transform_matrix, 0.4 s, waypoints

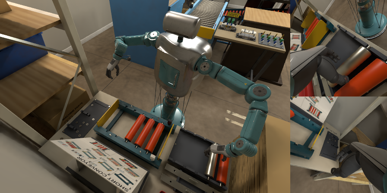R 479 -243 235, -1 0 -100, 100 -1 -1, 34, tips 15 23 124, 21 71 125, 4 72 125. L 331 603 85, -1 27 -96, -35 90 26, 64, tips 15 -7 124, 21 -86 125, 4 -86 125. Base. Camera 831 527 941, -43 -49 -76, -76 65 1
right matrix: 0.005 1.000 -0.010 0.479 1.000 -0.005 -0.005 -0.243 -0.005 -0.010 -1.000 0.235; gripper: 0.034; thumb: 0.015 0.023 0.124; index: 0.021 0.071 0.125; middle: 0.004 0.072 0.125
left matrix: -0.936 -0.351 -0.015 0.331 -0.342 0.900 0.269 0.603 -0.081 0.257 -0.963 0.085; gripper: 0.064; thumb: 0.015 -0.007 0.124; index: 0.021 -0.086 0.125; middle: 0.004 -0.086 0.125
base: 0.000 0.000 0.000

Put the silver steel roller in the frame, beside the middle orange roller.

right thumb: 0.015 0.022 0.124; middle: 0.004 0.071 0.125
left matrix: -0.932 -0.361 -0.009 0.331 -0.350 0.897 0.271 0.602 -0.090 0.256 -0.963 0.060
